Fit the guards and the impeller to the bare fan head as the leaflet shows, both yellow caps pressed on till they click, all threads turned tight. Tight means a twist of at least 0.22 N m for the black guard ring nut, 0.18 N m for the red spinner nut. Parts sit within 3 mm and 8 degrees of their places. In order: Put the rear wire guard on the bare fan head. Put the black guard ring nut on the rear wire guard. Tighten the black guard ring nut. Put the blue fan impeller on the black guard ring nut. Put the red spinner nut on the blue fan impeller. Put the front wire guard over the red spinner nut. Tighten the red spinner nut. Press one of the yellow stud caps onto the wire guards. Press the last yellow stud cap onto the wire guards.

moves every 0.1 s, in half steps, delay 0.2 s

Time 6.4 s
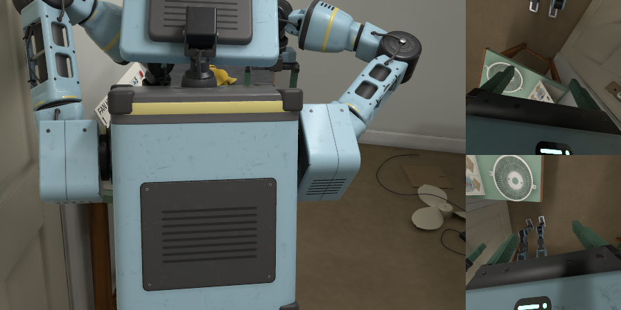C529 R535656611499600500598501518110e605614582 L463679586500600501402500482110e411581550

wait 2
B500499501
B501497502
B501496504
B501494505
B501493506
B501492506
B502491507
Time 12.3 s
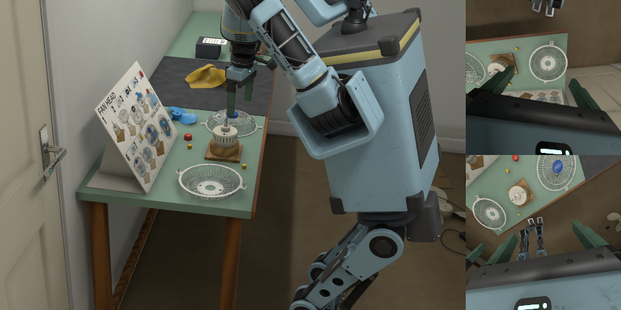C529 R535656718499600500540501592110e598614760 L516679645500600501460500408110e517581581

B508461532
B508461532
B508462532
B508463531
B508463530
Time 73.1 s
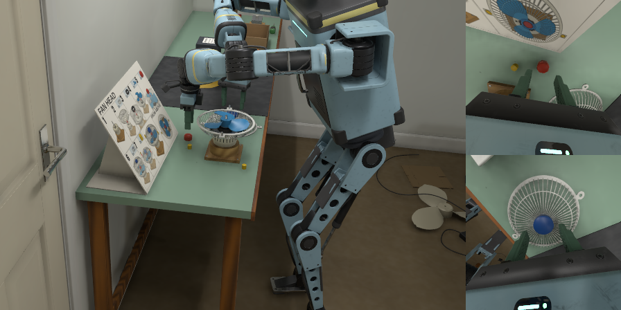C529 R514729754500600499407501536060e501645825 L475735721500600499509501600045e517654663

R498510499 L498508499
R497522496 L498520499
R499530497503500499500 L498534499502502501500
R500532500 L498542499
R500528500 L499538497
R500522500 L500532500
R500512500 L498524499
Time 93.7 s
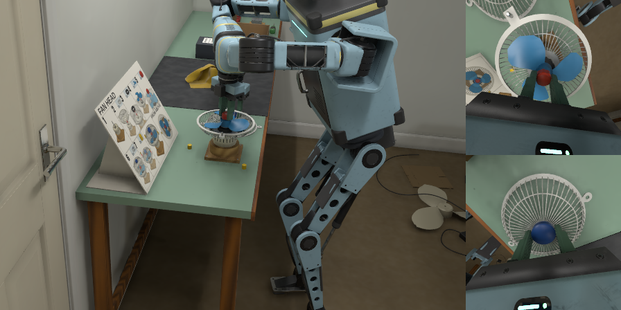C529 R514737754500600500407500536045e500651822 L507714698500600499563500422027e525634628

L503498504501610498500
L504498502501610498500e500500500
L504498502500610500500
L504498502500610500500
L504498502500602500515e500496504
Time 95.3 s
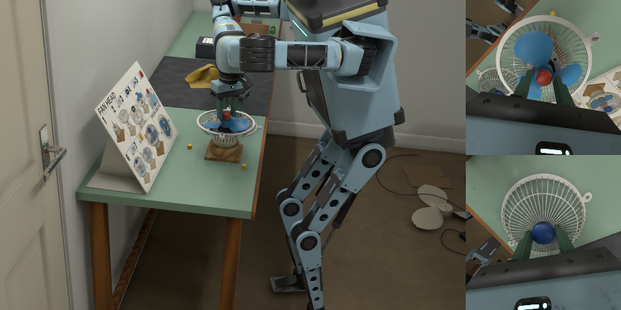C529 R514737754500600500407500536045e500651822 L508714698500600500417500444042e526634628

L500500500501388498500
L500500500500388500500
L500500500500390500500e500496500
L500500500500390500500
L500500500500388500500
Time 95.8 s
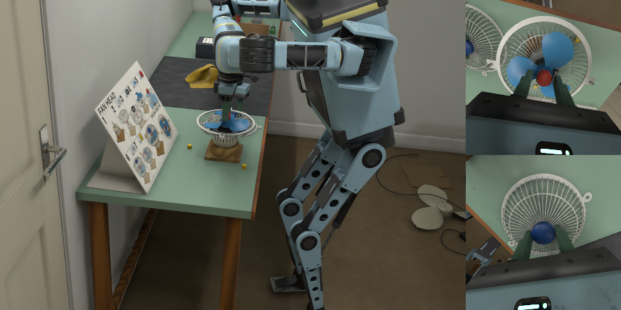C529 R514737754500600500407500536045e500651822 L507714698500600499498499400042e525634628

L500500500500388500500e500498500
L500500500500390500500
L500498500500390500500
L500498500500390500500e500496500
L500500500500390500500
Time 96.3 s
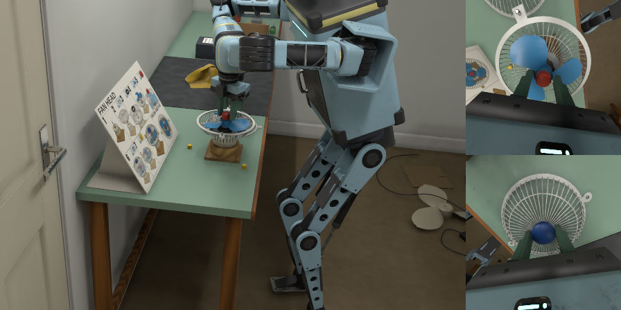C529 R514737754500600500407500536045e500651822 L508714698500600500585499447042e525633629

L500500500500390500500
L500500500500388500500
L500500500500388500500e501494503
L500500500500388500500
L500500500499390502500
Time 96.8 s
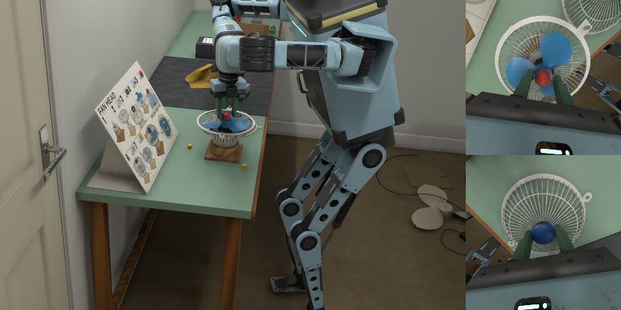C529 R514737754500600500407500536045e500651822 L508714698500600500589500546042e525633628

L500502500500390500500
L500500500500390500500e499496502
L500500500500390500500
L500500500500390500500
L500500500500388500500e499496502
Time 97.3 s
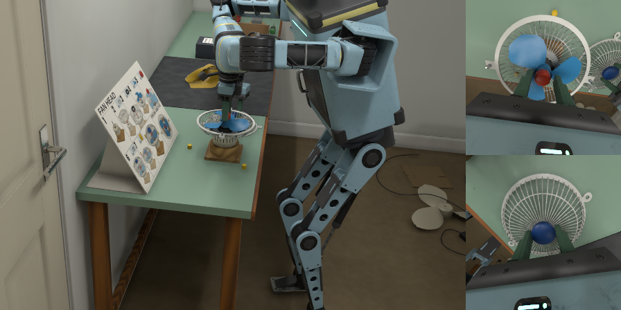C529 R514737754500600500407500536045e500651822 L507714698500600500505500600042e525633629

L500500500500388500500
L500500500500390500500
L500500500501398498460e501496498
L500500500501440498460
L500500500500492500460
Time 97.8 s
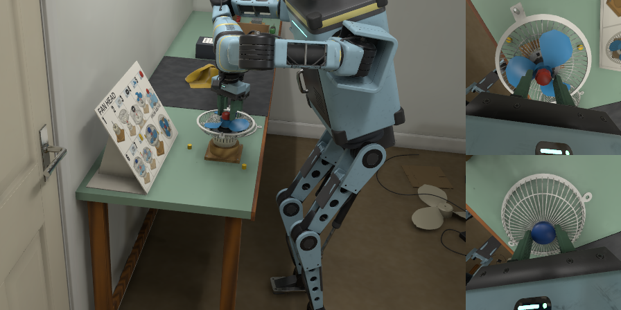C529 R514737754500600500407500536045e500651822 L507714698499600500416500555042e525632629

L500500500500548500500
L500500500500588500500
L500500500499606502500e500500500
L500500500500610500500
L500500500500610500500
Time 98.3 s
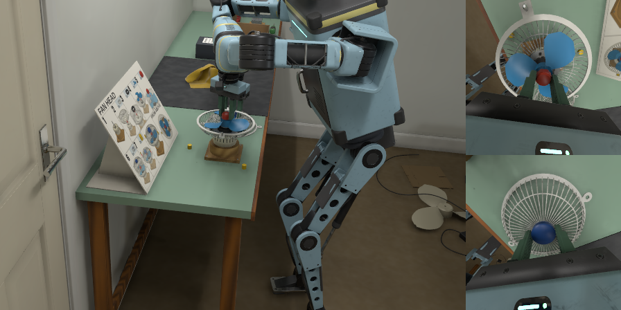C529 R514737754500600500407500536045e500651822 L508714698500600500421500561029e525632629

L499500502500610500500e499498502
L499500502500610500500
L499500502500610500500
L499500502500608500500
L498500504500610500500e499498502
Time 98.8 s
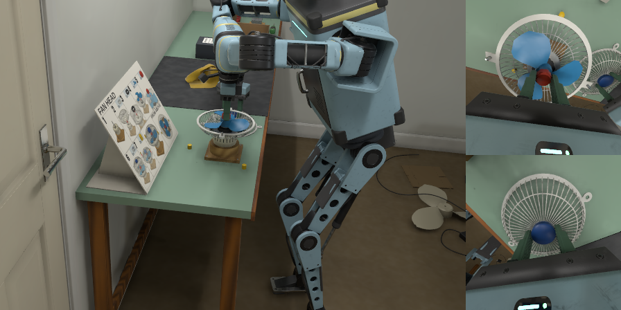C529 R514737754500600500407500536045e500651822 L508714698500600500512500599028e525632629

L498500504502610501500
L500500504502610501500
L500500504502610501500e500502500
L500500504502610501500
L500500504502610501500
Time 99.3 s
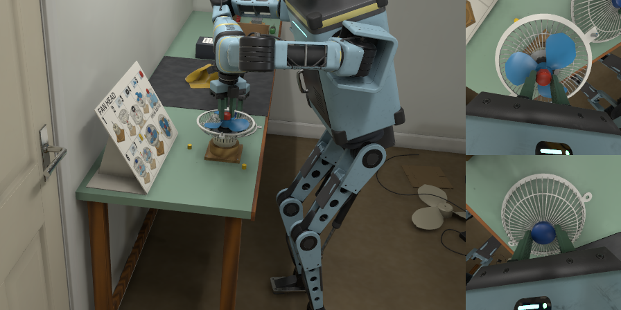C529 R514737754500600500407500536045e500651822 L508714698500600499591500542028e525633628

L502500505500610500500e499498502
L502500505500610500500
L502500505502610501500
L502500505501608498500e500500500
L503500504501610498500
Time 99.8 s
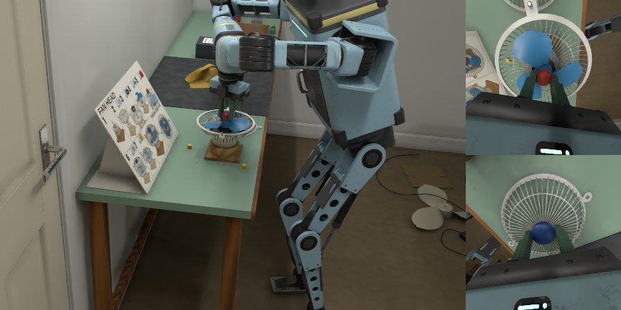C529 R514737754500600500407500536045e500651822 L507715698500600499583500444028e525633629

L503500504501610498500
L503500504501610498500e499500502
L504500502501610498500
L504500502500610500500
L504500502500608500500
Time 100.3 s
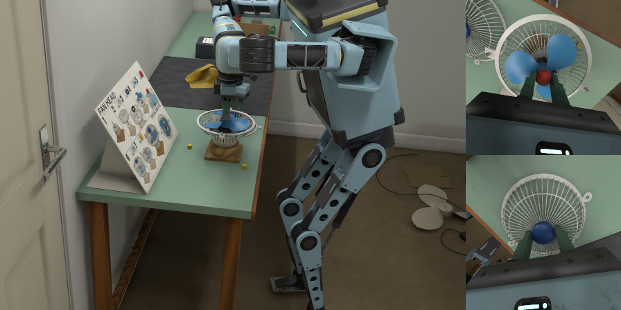C529 R514737754500600500407500536045e500651822 L507715698500600499496499400028e525634628

L504500502500602500513e499498502
L504500502500568500500
L502500501500532500500
hold
hold
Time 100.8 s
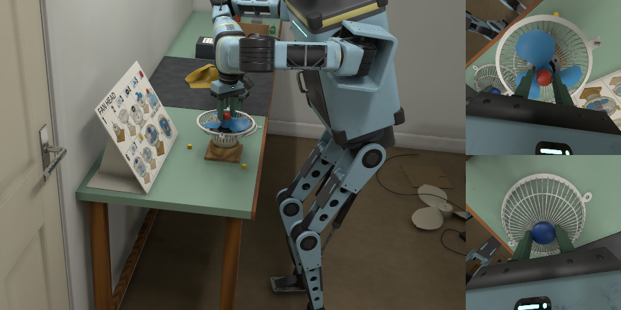C529 R514737754500600500407500536045e500651822 L508715698500600500419500441041e525634628

hold
hold
hold
L500500500500454500500
L500500500500408500500
L500500500500390500500e499496502
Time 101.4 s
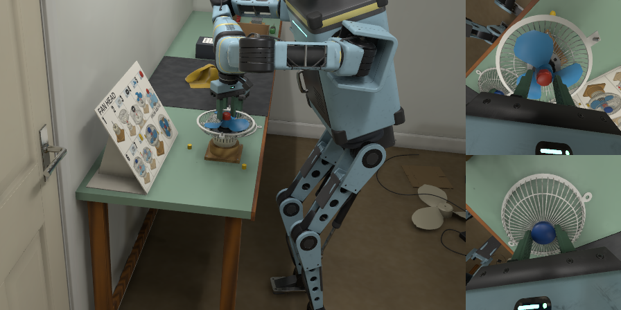C529 R514737754500600500407500536045e500651822 L507715698500600500419500441041e525634628

L500500500500390500500
L500498500501390498500
L500498500501390498500e500498500
L501500498500390500500
L500500500500388500500
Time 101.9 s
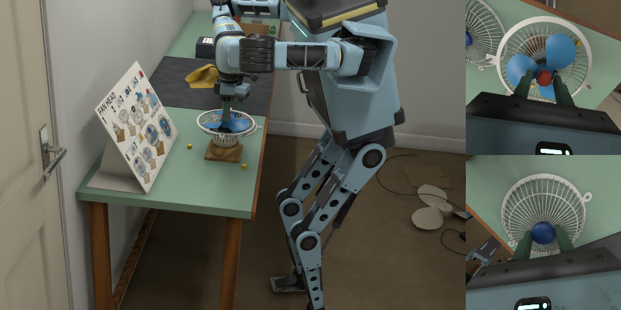C529 R514737754500600500407500536045e500651822 L507714698500600500508500400041e525634628

L500500500500388500500e501498498
L500500500500390500500
L500500500500390500500
L500502500500388500500e500498500
L500500500500388500500
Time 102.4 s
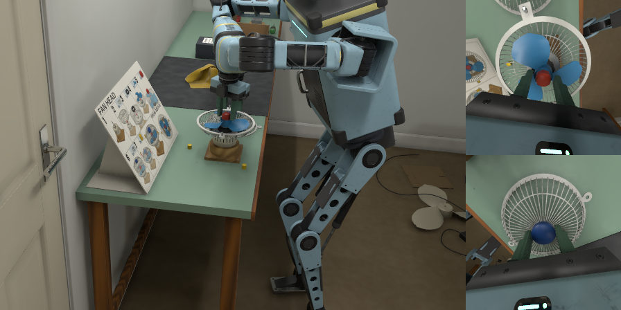C529 R514737754500600500407500536045e500651822 L508714698500600500590500456041e525633628

L500500500500390500500
L500500500500390500500e500496504
L500500500500390500500
L500500500500390500500
L500502500500390500500
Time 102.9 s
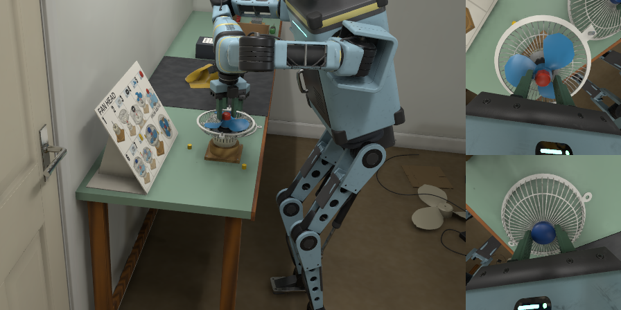C529 R514737754500600500407500536045e500651822 L507714698500600500583500555041e525633629

L500498500500390500500e499494502
L500500500500388500500
L500500500500388500500
L500500500500390500500e500498500
L500500500500390500500
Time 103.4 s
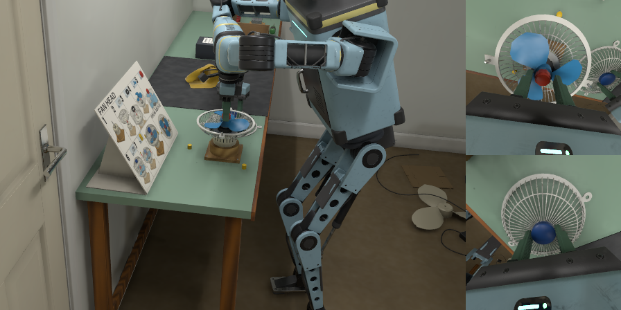C529 R514737754500600500407500536045e500651822 L507715698500600500495500600041e525633629

L500500500500390500500
L500500500500390500500e500494504
L500500500500398500460
L500500500500438500460
L500502500501490498460
